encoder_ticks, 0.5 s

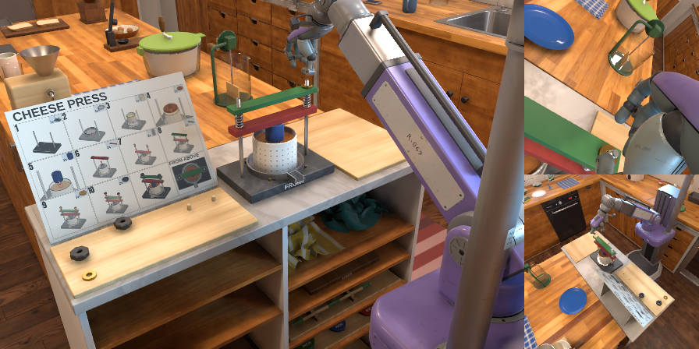R joints -1 124 95 -2 -87 3, 639 22 270, 0 0 -100, 100 -5 0, 18, tips 17 22 105, 17 74 105, 7 36 87, -9 31 78, -18 32 70. Torso joints 562. Camera -383 698 698, 76 -42 -50, -50 -87 -3
2032,3461,95,2021,1058,2086,18,17,22,105,17,74,105,7,36,87,-9,31,78,-18,32,70,562

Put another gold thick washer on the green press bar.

1881,3466,81,2006,1051,2112,17,17,22,105,17,73,105,7,36,86,-9,31,78,-18,32,70,562
